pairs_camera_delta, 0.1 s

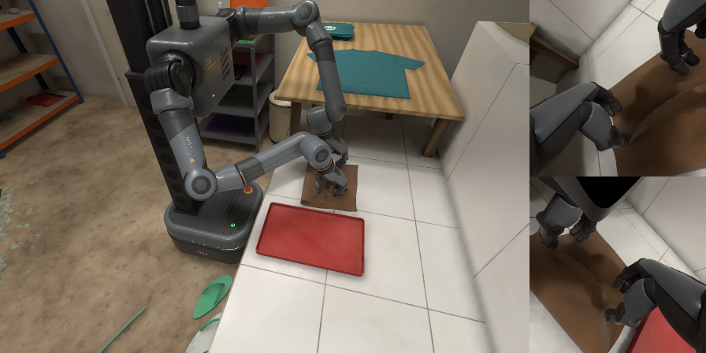R 222 49 1003, -16 68 72, 99 7 15, 43, tips 17 17 123, 26 76 125, 6 77 125, -13 41 66. L 260 -56 1112, -13 61 78, -99 -16 -5, 42, tips 17 -17 124, 26 -76 124, 6 -76 124, -13 -41 66. Base. Camera 770, -2 -72 -69

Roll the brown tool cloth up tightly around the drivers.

R: position x=+12 y=+7 z=-4 rotation rx=-2.3 ry=+5.0 rz=-5.2 grip=+1 thumb thumb_x=+0 thumb_y=-1 thumb_z=+0 index index_x=+0 index_y=-1 index_z=+0 middle middle_x=+0 middle_y=+1 middle_z=+0 ring ring_x=+0 ring_y=+0 ring_z=+0 | L: position x=+16 y=+8 z=-4 rotation rx=-2.3 ry=+5.3 rz=-4.8 thumb thumb_x=+0 thumb_y=+1 thumb_z=+0 index index_x=+0 index_y=+0 index_z=+0 middle middle_x=+0 middle_y=+0 middle_z=+0 ring ring_x=+0 ring_y=+0 ring_z=+0 | base forward=+0 left=+0 turn_left=+0.0
